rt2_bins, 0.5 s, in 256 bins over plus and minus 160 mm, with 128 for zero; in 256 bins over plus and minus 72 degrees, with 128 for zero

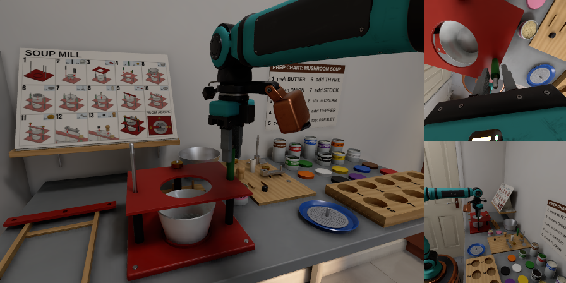R 537 132 191, 0 0 -100, 67 -74 0, 28. Base. Camera 65 265 353, 95 -18 -26, -18 -98 1

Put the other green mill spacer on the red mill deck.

0 159 120 183 125 128 138 191 128 128 128
